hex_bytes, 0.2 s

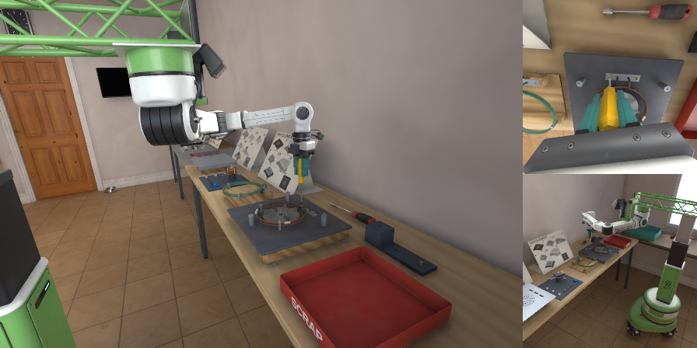R 138 289 945, -2 100 -1, 61 0 -79, 27. Base. Camera 479, -2 29 96, 100 5 0

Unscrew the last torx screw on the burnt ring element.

7FD7FE8307F97FF65CFEB800800800
